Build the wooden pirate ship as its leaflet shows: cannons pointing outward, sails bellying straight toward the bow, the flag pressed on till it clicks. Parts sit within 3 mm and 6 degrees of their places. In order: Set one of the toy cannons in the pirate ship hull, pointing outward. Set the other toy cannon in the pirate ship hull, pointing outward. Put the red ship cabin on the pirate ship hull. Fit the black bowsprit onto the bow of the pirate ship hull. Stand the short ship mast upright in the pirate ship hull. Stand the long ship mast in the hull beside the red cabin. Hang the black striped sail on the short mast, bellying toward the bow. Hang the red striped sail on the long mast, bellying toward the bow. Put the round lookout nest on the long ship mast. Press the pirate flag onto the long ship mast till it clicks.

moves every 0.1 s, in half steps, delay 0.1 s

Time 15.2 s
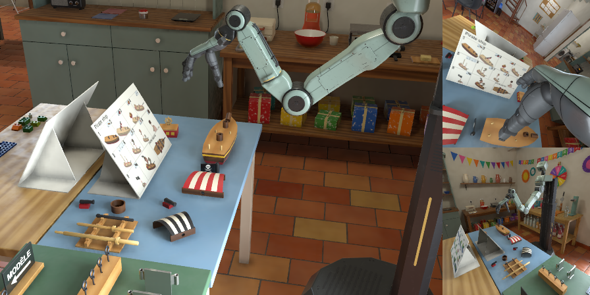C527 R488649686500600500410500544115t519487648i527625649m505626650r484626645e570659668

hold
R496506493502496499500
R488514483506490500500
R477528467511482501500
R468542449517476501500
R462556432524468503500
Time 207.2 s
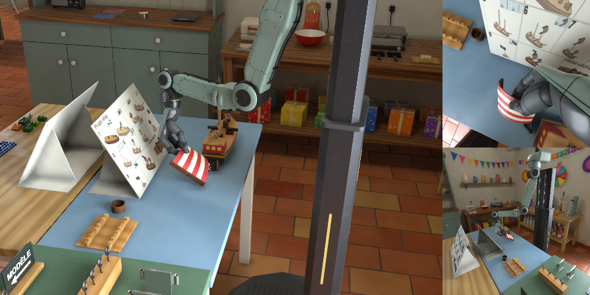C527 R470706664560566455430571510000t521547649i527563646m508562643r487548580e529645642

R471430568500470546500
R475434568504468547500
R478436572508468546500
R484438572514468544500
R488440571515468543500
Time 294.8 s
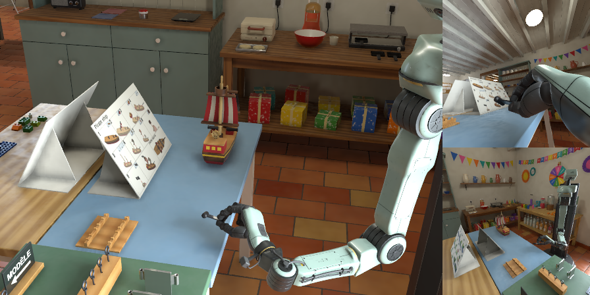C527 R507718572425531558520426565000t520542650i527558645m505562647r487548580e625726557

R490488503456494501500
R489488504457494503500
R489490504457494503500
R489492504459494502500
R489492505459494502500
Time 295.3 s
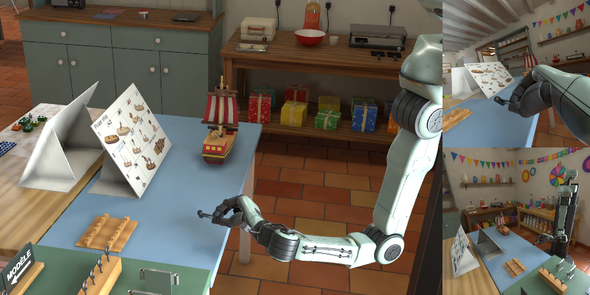C527 R503716572421550536516460590000t520542650i527558645m505562647r487548580e623726556

R487494506456494501500
R487496506456494501500
R485496507457494503500
R483498505457494503500
R481504506459494502500
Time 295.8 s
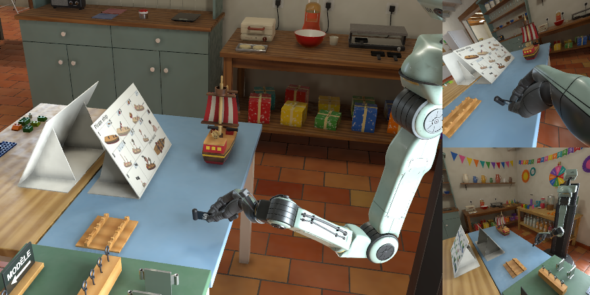C527 R499715573418557508510501599000t520542650i527557645m505562647r487548580e619726557

R476510505461494502500
R474524504473496500500
R478536503487498500500
R485534500
R496524501
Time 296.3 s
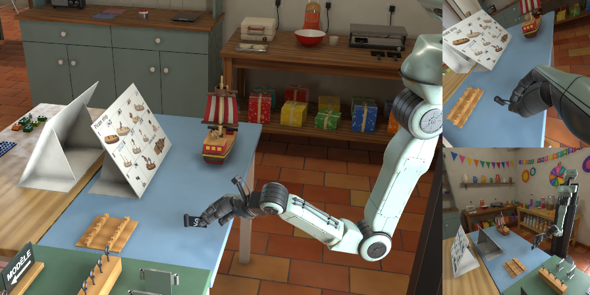C527 R493721573418556491507526596000t520542650i527557645m505562647r487548580e615725558

R500514500
hold
R500500500
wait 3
R499500498
R499506498
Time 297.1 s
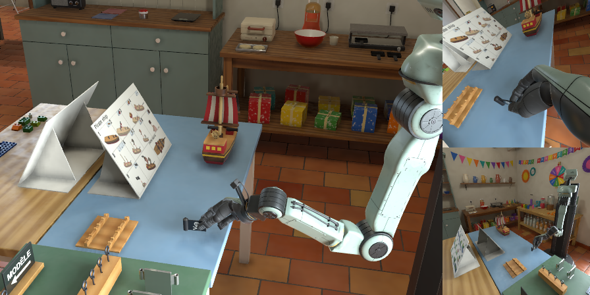C527 R493724573418556491507525597000t520542650i527557645m505562647r487548580e616725558

R500514500501500497500
R500520500
R500522500501500497500
R500520500
R500514500
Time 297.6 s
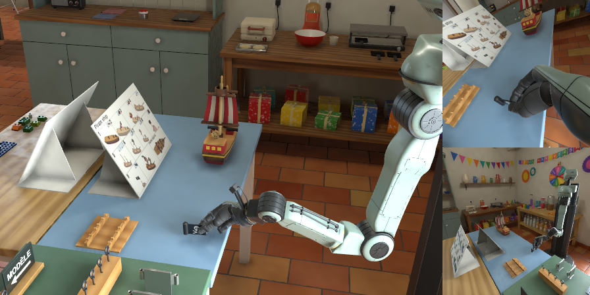C527 R492728573419558491507524597000t520542650i527557645m505562647r487548580e617726558

R500510500
R500506500
R500504500
hold
hold
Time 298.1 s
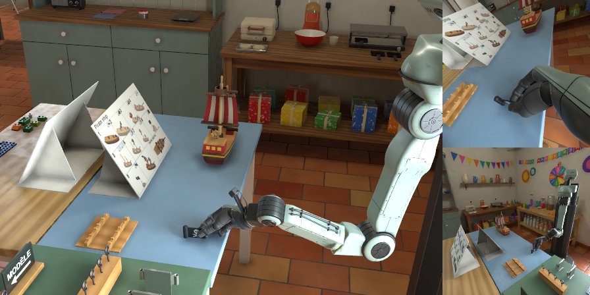C527 R492730573419558491507524597000t520542650i527557645m505562647r487548580e618726558

hold
hold
R500502500
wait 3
Rt499487499i500510503m500507500
Rt501490499i499508502m501507500
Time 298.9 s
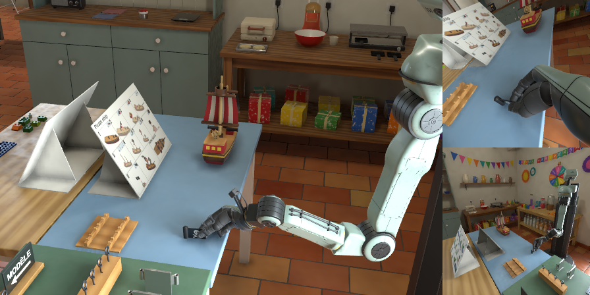C527 R492731573419558491507524597000t520542650i527557645m505562647r487548580e618726558

Rt502490498i499508501m501507500
Rt499490499i500509502m500509501
Rt498496500i501511502m499510502
Rt498500501i501512503m498512503
Ri501509502m498514505
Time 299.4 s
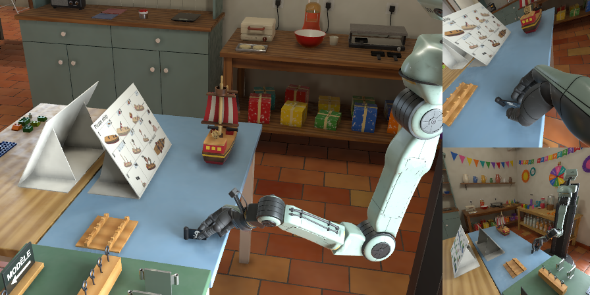C527 R492730573419558491507524597027t520527648i527572648m506573647r487548580e618726558

Rm497514504
Ri500502500m498514504
Rm498514504
Rm499514504
Rm500514504
Rm501514504
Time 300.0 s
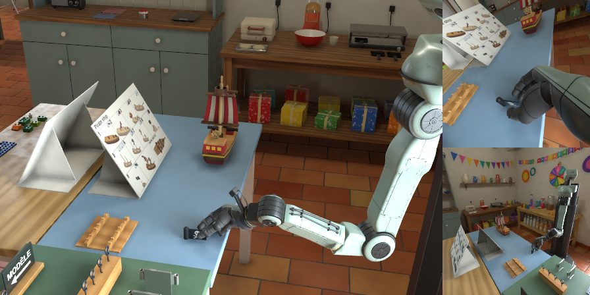C527 R492729572419558491507524597032t519529649i527581650m505580649r487548580e618726558

R506504505m501512503
R512496505m500509503
R525482505m498503501
R532468503500498500500m497496499
R522454495506488492500t500501500
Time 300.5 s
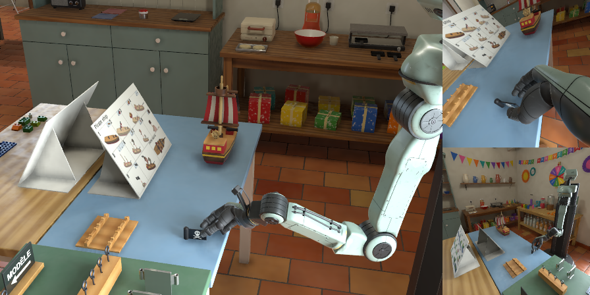C527 R495728573419558491507524597037t519529649i527581650m505590653r487548580e620726559

R503450491509476482500t500502500
R472458485513466475500
R450468482516458472500
R450474480519454473500
R459478483520450477500
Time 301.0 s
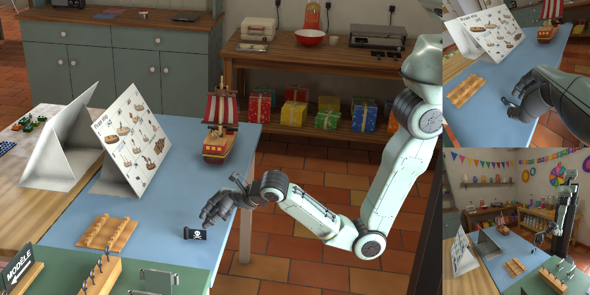C527 R493717569434572479486515598032t519531649i527581650m503584651r487548580e609724558

R468484485521448479500
R477488486521450481500
R483492486522450485500
R490494488523448487500
R493494492522448489500
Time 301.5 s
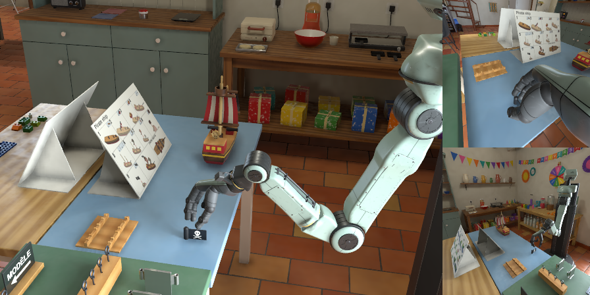C527 R486714565463588471443502582032t519531649i527581650m503584651r487548580e595719560

R496496495522448491500
R499496496524446495500
R499496496524446497500
R501498497524448497500
R502498499523448499500
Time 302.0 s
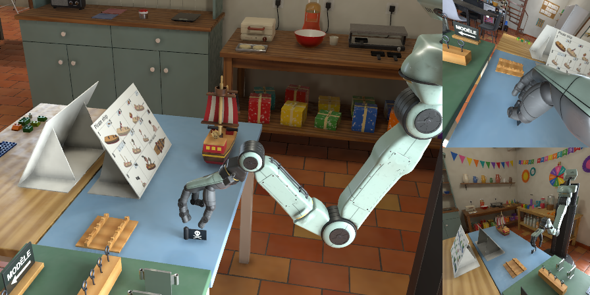C527 R486713563483596479410493543032t519531649i527581650m503584651r487548580e590717563

R503496501524448503500
R503496501525448505500
R503498503525448507500
R504500505526448509500
R506500506526450511500
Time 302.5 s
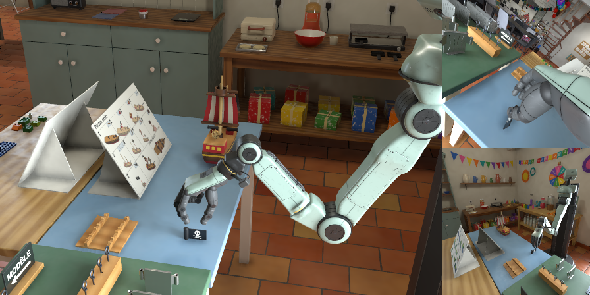C527 R487712564487599496401486492032t519531649i527581650m503584651r487548580e589716566

R507500508525450513500
R507502510526450515500
R507502510526452517500
R509502510527452519500
R512504511527452521500
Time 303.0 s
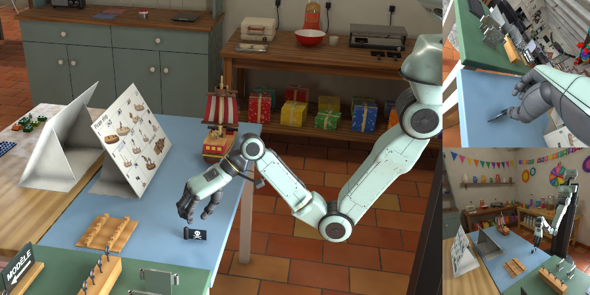C527 R488712567471595511420482443032t519531649i527581650m503584651r487548580e591717569

R514506510526454523500
R516506510527456525500
R519506509527458527500
R521506506526460530500
R523506506523464528500
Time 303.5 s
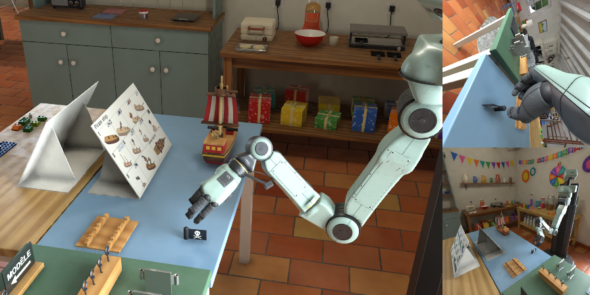C527 R491713570443581516456487411032t519531649i527581650m503584651r487548580e599720571

R522506504521468527500
R520506502518476524500
R519504500515482521500
R515502500510488514500
R508502500507492508500
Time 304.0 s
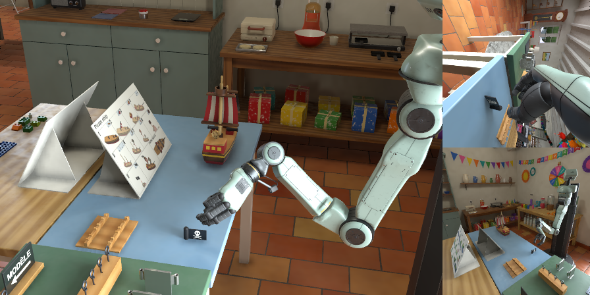C527 R496713571421561511484497401032t519531649i527581650m503584651r487548580e609723570

hold
hold
R501500502500500500500
hold
hold
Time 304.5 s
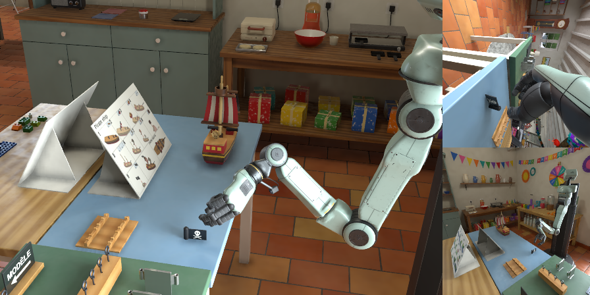C527 R497714571419557510488500401032t519531649i527581650m503584651r487548580e611724570

hold
Rt500496501i499507502m501496498
Rt499482502i497521503m502479484
Rt500467501i495530501m503470463
Rt501464498i494534496m503475452
Ri495523496m502492463
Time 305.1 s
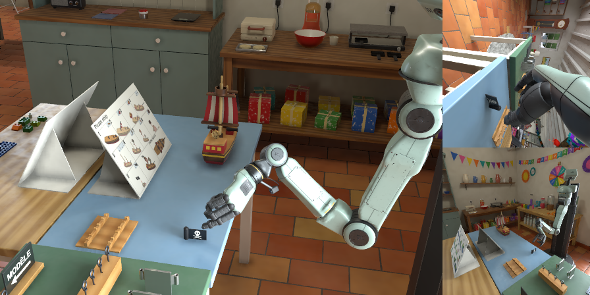C527 R497714571419557510487500401057t519506651i523607652m507557622r487548580e611724570

Rt500487497m501498481
Ri499504499m501498493
Rt500497499m500499494
hold
R499502498t500505501i500498501
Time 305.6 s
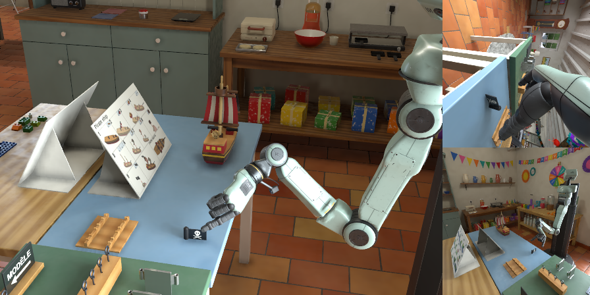C527 R497714571419557510487500401082t519487648i520626648m508552591r487548580e611724570

R492510500t500509501i500495501
R484520503t500511501i500492502
R478528503t500511500i500491501
R476532503t500510500i500490500
R482524501t500511500i500490500
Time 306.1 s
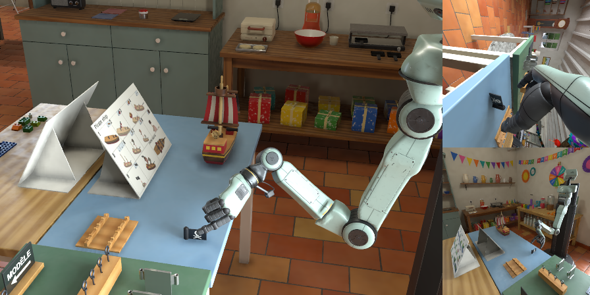C527 R493719571419557510487500401063t520501649i520615650m508552590r487548580e611724570

R490516501t500511500i500490500
Rt500511500i500490500
R500502500t500511500i500489500
Rt500510500i500489500
Rt500509500i500489500
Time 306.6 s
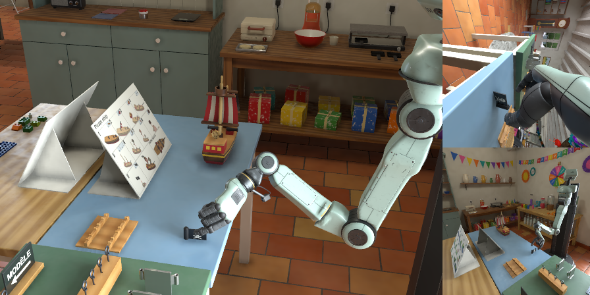C527 R491722571419557510487500401037t520518649i520598650m508552590r487548580e610724570

Rt500509500i500490500
Rt500509500i500490500
Rt500501499i500496499
Rt501513497i502485497m500501497r500501497
Rt500501500i500497500m500501500r500501500
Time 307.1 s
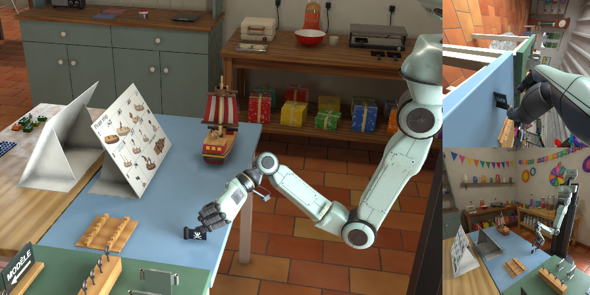C527 R491722571419557510487500401020t520529648i520584650m508552589r487548580e610724570

Rt500501501i500499501r500500501
R498500501t500507499i500493499m500499500r500499500
R490506501t500499500i499500500m500500501r500499500
R482512501500498500500
R478516503i499506501r500500501
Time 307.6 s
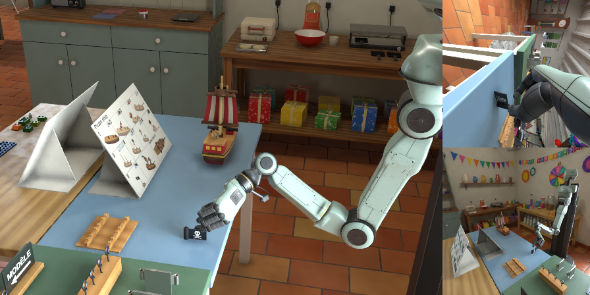C527 R490723571419557510488500401010t520535648i521577649m508552589r487548579e610724570

R476516505500498500500t500498501
R478514505i500501500
R480514502
R482512501
R486510502
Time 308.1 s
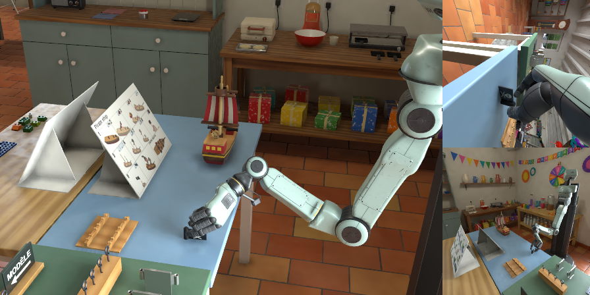C527 R483727572419558509489500401016t520532649i520580650m508553590r487548580e606722571

R490506503
R492506502
R494504500
R496502499
hold
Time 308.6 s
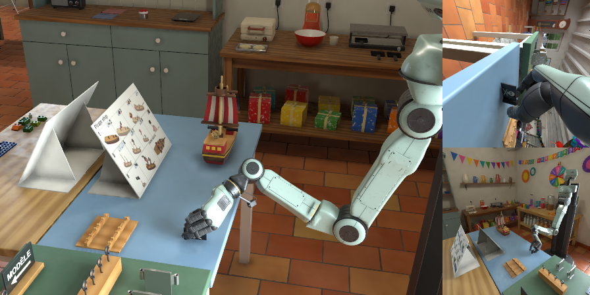C527 R481729573419557509489500401016t520532649i520580650m508553590r487548580e604722572

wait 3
Rt500503500
Rt500506500i500497501
Rt500506500
Rt500505500i501495500
Rt500505500i501493500
Rt500505500i501493500
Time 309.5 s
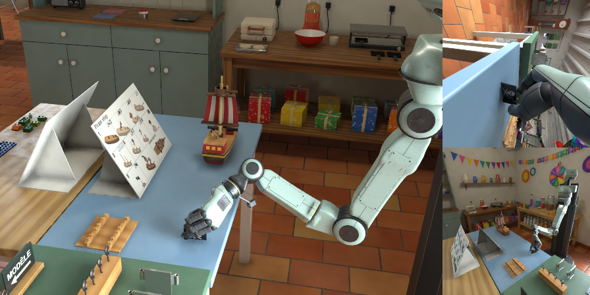C527 R481729573419557509489500401008t520538649i521577651m508553590r487548580e604722572

Rt499505500i500494500
Rt500503499i500495499
Rt501510496i502489496m500500497r500501497
Rt502516494i503483494m500499496r500500496
Rt502519493i503483493
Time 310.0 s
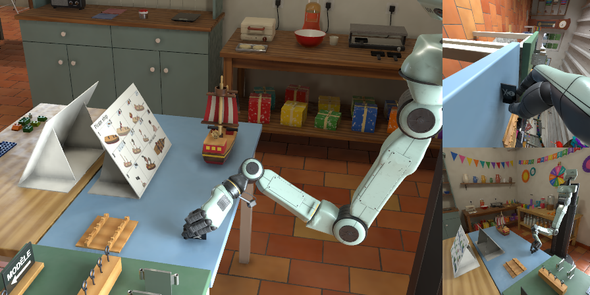C527 R481729573419557509489500401002t519541649i521571651m508553589r487548579e604722572

Ri502483494m500500496r500500497
Rt503518494m500500496r500500497
Ri503483494m500500496r500500497
Rt503512497i502488496m500500496r500500497
Rt502508498i501492498m500500496r500501497
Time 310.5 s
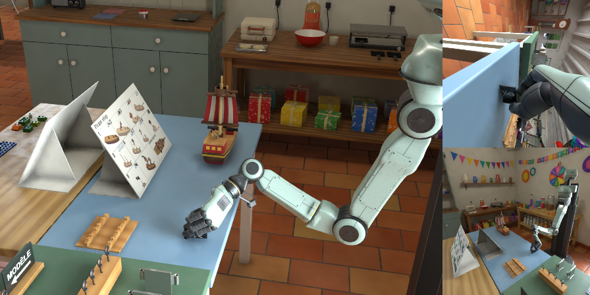C527 R481729573419557509489500401000t519542648i521571650m508552583r487548574e604722572

R500494500t502508498m500500496r500501497
R500482500m500500497r500501497
R500464500m500501497
R497448505500502500500r500501498
R494434529503508497500
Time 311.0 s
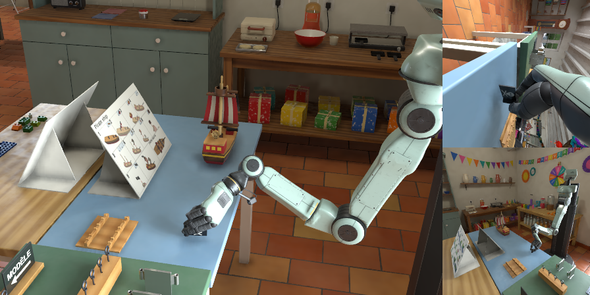C527 R481724573419557509489500401002t519541649i521571650m508553577r487550569e602721572

R490426557504516492500
R489430581503526491500t502510497m500501500r500501499
R490438597505532490500i502490497
R494440604506534492500
R501442604504536492500t502512497i502488496
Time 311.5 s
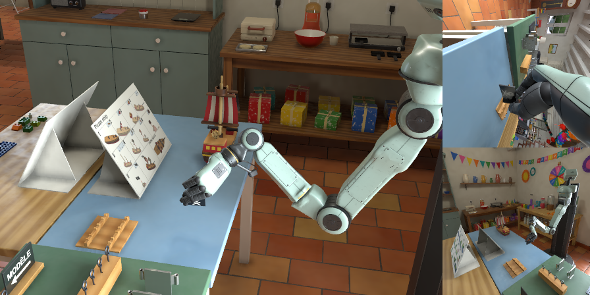C527 R479706591425562525471505404002t520541648i521571650m508554576r487551567e591716579

R505442605502538493500t502514496i502487495
R509440604503540495500t502516495i502485495
R511442603503540495500t502518494i502484494
R512442605501540496500
R515442609499542498500t503518494i503483494
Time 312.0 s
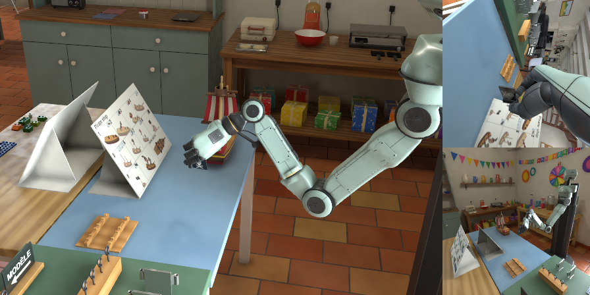C527 R481690621443565550440509421002t519542648i521570650m508554576r487551567e582708589

R515444609498542501500
R516444606499542503500
R515444604499544503500
R516446606499544503500
R517446608499542504500
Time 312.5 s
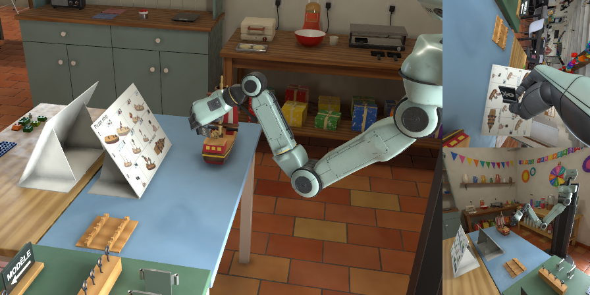C527 R486675651467567567414507450001t519542648i522570650m508554576r487551567e574697601

R519446609502540506500
R519444609502540508500
R520446607502540508500
R524446606504538507500
R528446604504538507500
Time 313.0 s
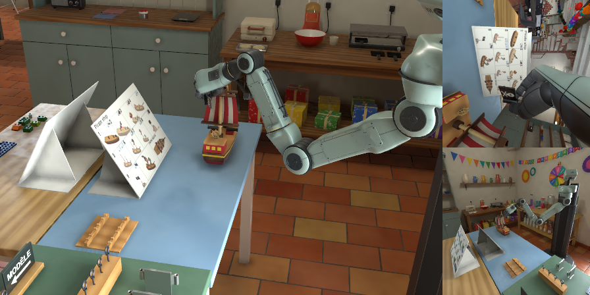C527 R492660682491566574401502487001t519542648i522570650m508554576r487551567e569684613

R532448603504538507500
R533452592506534506500
R534460582508530506500
R531472566508524506500
R527484552508520504500
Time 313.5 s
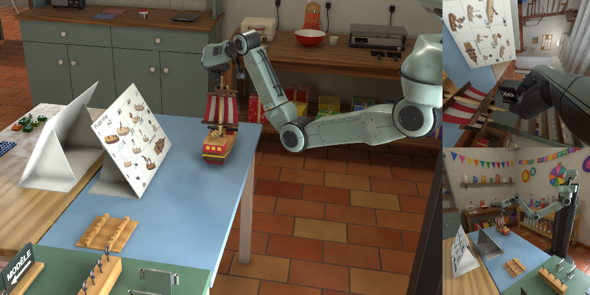C527 R502646709513564576402495521001t519542648i522570650m508554576r487551567e567670623

R517498535505514503500
R507510517504506501500
R502510506
hold
hold
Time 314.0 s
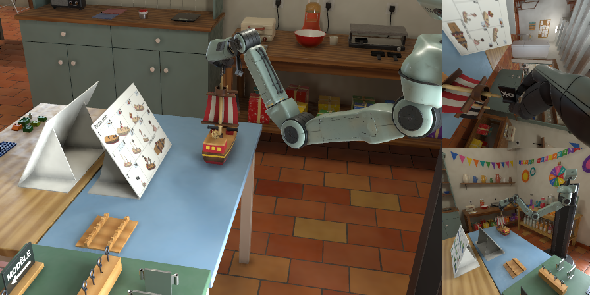C527 R506645718520562576405492531001t519542648i522570650m508554576r487551567e568669625

Rt504518494i502484494
R502500499500502500500
R499500498
R499500498500500500500
hold
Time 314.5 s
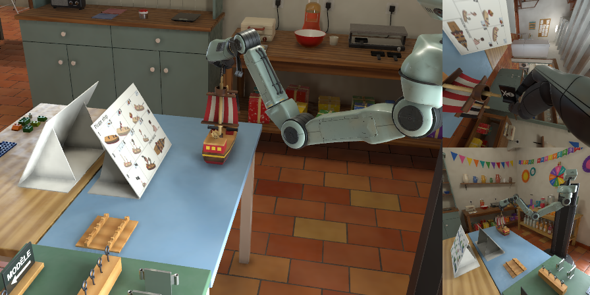C527 R506645718520562576405492532001t520542648i521570650m508554576r487551567e568669625

R500500500
R494502500497500499500
R489506499495498497500
R491508499
R497506499
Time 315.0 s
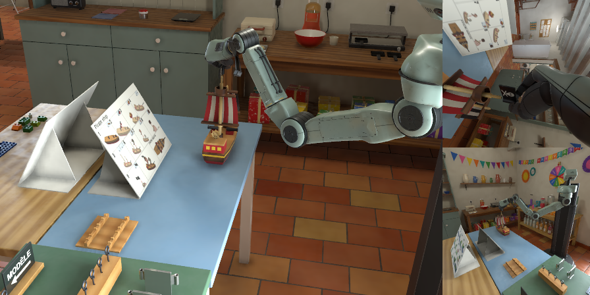C527 R505646718520563575405494531001t520542648i521570650m508554576r487551567e568668625

R500504500
hold
hold
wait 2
R501504497
R501510497
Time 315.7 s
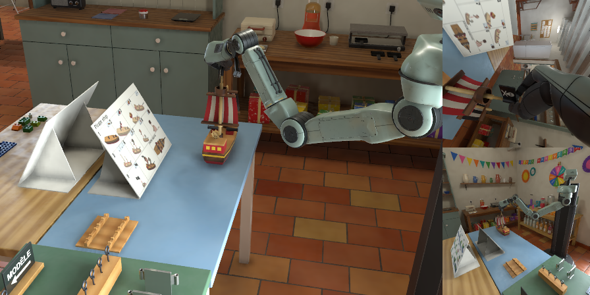C527 R505647718520563575405494531001t520542648i521570650m508554576r487551567e568668625

R499510498501500497500
R500508500
R499508498
R500506500
R500502500
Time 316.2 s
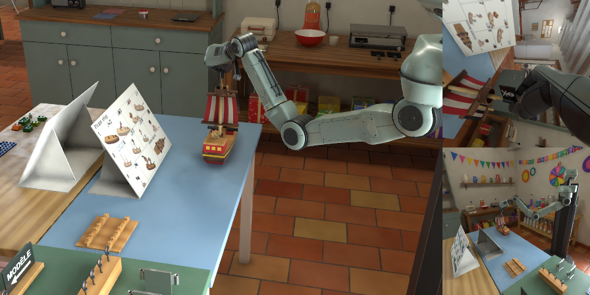C527 R505650717521562575405495531001t520542648i521570650m508554576r487551567e568670624

R500502500499500498500
hold
hold
hold
R501504497
R501508497
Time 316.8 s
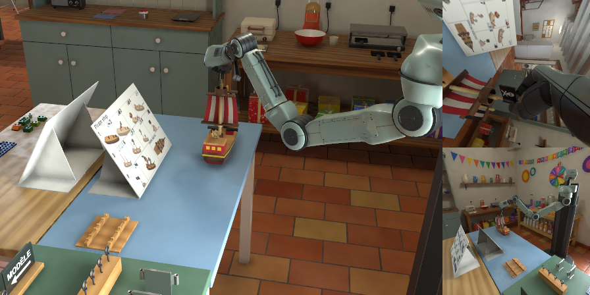C527 R505650717521562575405496531001t520542648i521570650m508554576r487551567e568670624

R500510500
R500510500
R500510500
R500510500
R499510498
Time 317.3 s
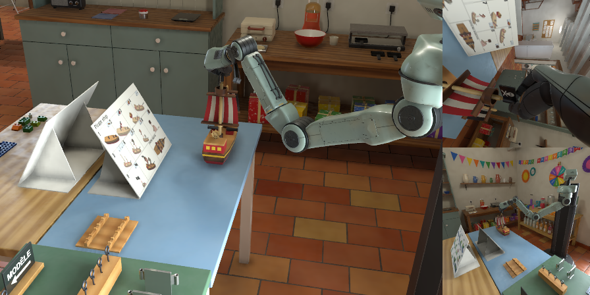C527 R505653717521562575405496531001t520542648i521570650m508554576r487551567e569672624

R501510497498498501500
R500508500
R500506500500500500500
hold
hold
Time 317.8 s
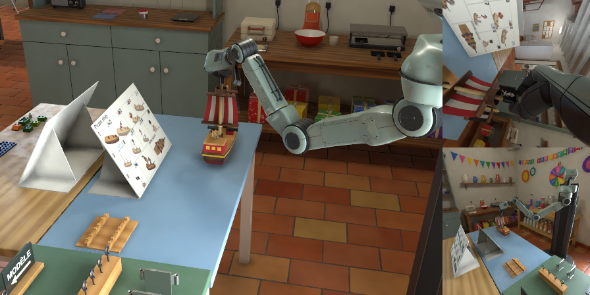C527 R505655717521563575405495530001t520542648i521570650m508554576r487551567e570673623

R500504500
hold
Rt501509498i501492498
Rt501500500i500499500
Rt500499500i500501500
hold
Rt501500500i500501500
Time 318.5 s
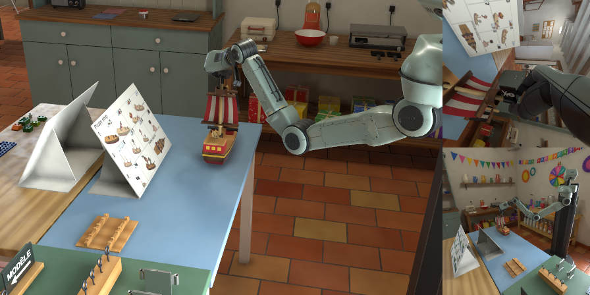C527 R505655717521563575405496530004t519540649i521572650m508554576r487551567e570674623

Rt501499500i500501500
Rt500495500i499505500m500500501r500500501
Rt500491500i499508500m500501504r500498506
Rt500490500i499510500m500498508r500497508
Rt500493500m500496507r500497508
Rm500499507r500499506
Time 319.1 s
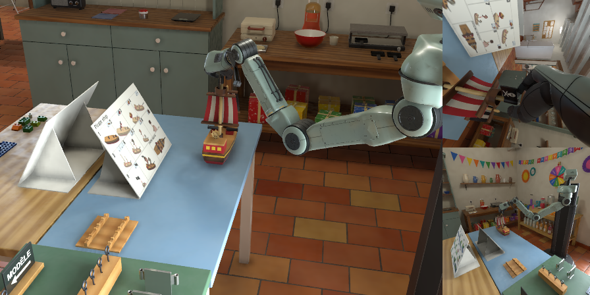C527 R505656717521563575405496530016t520532649i520580650m508554580r487549572e570674623

Rm500500506r500500504
Rm500500503
Rm500500502
R499496498r500500501
R498492492
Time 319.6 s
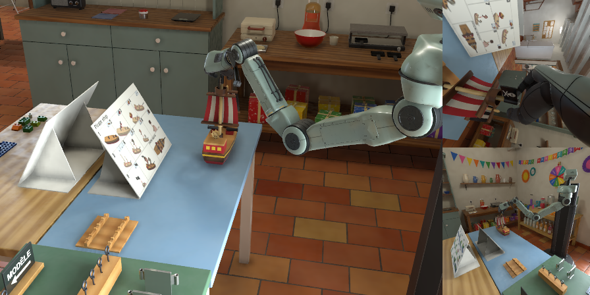C527 R505656717521563575405496530020t519528649i520584650m508552588r487548579e570674623

R494484481
R492474469
R485464450
R475456426
R470456411
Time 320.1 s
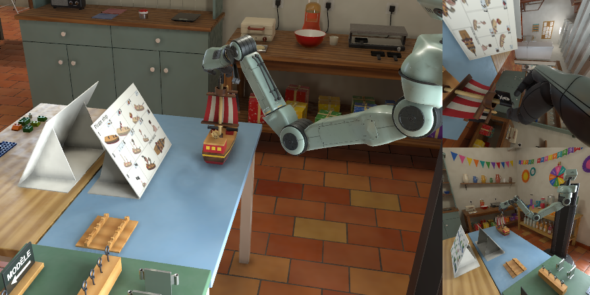C527 R503650710521563575405495530021t519528649i520584650m508552589r487548580e567672621

R473464412
R480474422
R484480436
R489486451
R492492469
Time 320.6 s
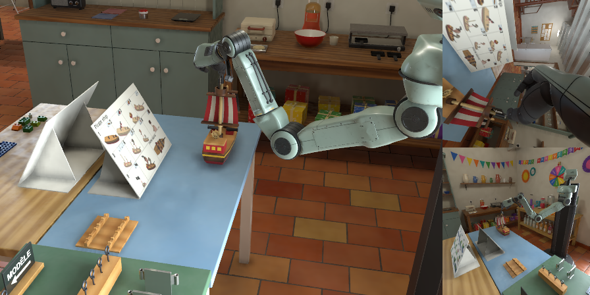C527 R497641688520563575405495530021t519528649i520584650m508552589r487548580e558671611

R495496483
R498498492
hold
hold
hold
